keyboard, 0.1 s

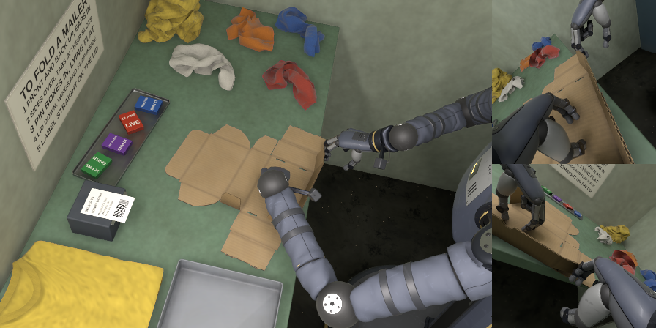R 356 1221 935, -18 98 4, -86 -17 48, 46, tips 14 16 125, 24 77 126, 6 77 125, -10 40 66, -22 39 60. L 178 1229 809, 0 100 -1, -23 -1 -97, 35, tips 15 -22 124, 23 -72 125, 6 -73 125, -10 -40 66, -21 -39 60. Base. Camera 1246, 6 80 60, 100 -7 0

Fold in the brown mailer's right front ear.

R> a9 w2 L> z6
